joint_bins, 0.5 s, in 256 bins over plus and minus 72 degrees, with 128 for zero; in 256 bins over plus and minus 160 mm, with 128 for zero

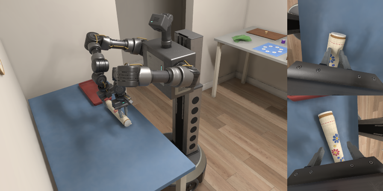R joints 110 7 -110 102 -69 31 90, 432 -61 87, -26 -2 -97, -96 -7 26, 74. L joints 110 8 -110 121 -65 8 116, 407 64 58, 1 0 -100, 100 8 1, 26. Torso joints 629. Base. Camera 754 1149 923, -35 -76 -54, -89 45 -7

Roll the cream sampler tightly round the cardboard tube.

128 129 129 131 128 127 130 171 128 127 129 132 128 127 133 59 128 128 128 128
